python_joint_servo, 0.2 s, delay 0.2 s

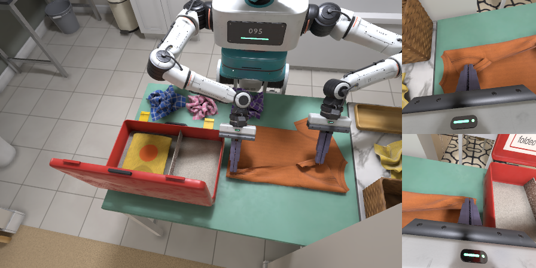R joints 97 13 -115 105 -141 74 -71, 563 -19 38, 74 1 -67, 1 -100 0, 2. L joints 67 73 -78 132 43 -70 67, 485 286 50, 63 1 -78, 1 -100 0, 3. Torso joints 284. Base. Camera 932 14 932, -48 -18 -86, -19 98 -9
right.servo_j([1.685, 0.232, -2.010, 1.841, -2.456, 1.293, -1.241])
right.gripper.move(0.002)
left.servo_j([1.166, 1.268, -1.354, 2.312, 0.750, -1.215, 1.172])
left.gripper.move(0.003)
torso.move(0.284)
base.move(0.000, 0.000, 0.000)

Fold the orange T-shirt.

right.servo_j([1.677, 0.221, -2.035, 1.907, -2.550, 1.373, -1.151])
right.gripper.move(0.000)
left.servo_j([1.126, 1.329, -1.356, 2.405, 0.601, -1.182, 1.259])
left.gripper.move(0.000)
